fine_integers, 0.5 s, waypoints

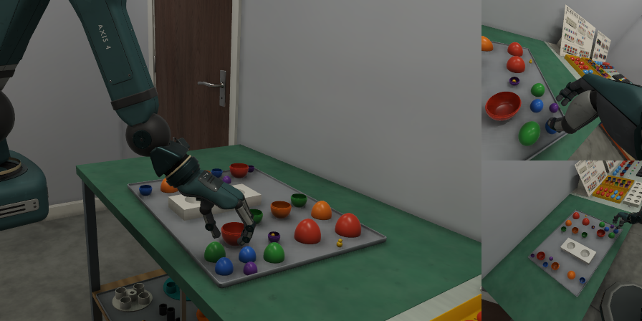R 383 -310 76, 25 4 -97, 44 -89 8, 38, tips 16 20 124, 24 74 126, 6 73 125. Base. Camera -111 -878 440, 65 71 -28, 75 -67 3
38340,-31045,7632,30134,7211,4002,3824,1554,2031,12392,2372,7364,12566,641,7346,12548,0,0,0

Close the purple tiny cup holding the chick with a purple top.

36885,-31325,6989,30200,6669,4126,3833,1547,2024,12386,2368,7358,12571,640,7364,12564,0,0,0
